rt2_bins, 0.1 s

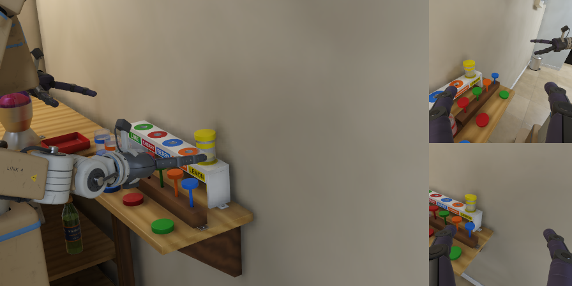R 329 -194 261, 94 26 -21, 29 -94 16, 126, tips 0 -74 146, 0 74 147. L 344 232 290, 38 -89 -25, -90 -42 12, 126, tips 0 75 146, 0 -74 147. Base. Camera -327 -1161 741, 58 73 -36, 77 -64 -4

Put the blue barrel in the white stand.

0 128 128 128 128 128 128 0 128 128 128 128 128 128 128 128 128 128 128 128 0 128 128 128 128 128 128 127 134 123
